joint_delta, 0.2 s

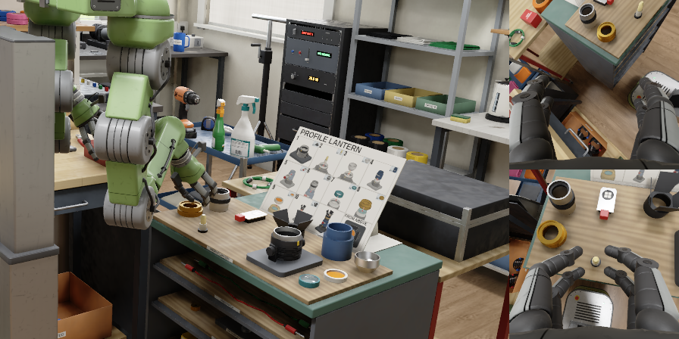R joints -40 -28 34 110 133 99 -94, 433 1 122, 59 12 -80, 20 -98 0, 31, tips 18 -24 147, 18 23 146, -18 23 146, -18 -23 146. L joints 62 -48 75 90 108 -153 57, 342 347 200, 52 -36 -78, -76 -61 -22, 126, tips 18 74 147, 18 -74 147, -18 -74 147, -18 74 147. Torso joints 832. Base. Camera -710 -1426 744, 66 70 -28, 74 -66 8

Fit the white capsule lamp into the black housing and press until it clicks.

R492496501504493502505501t500500500i500500500m500500500r500500500 L510494509491513491500500 B513495498
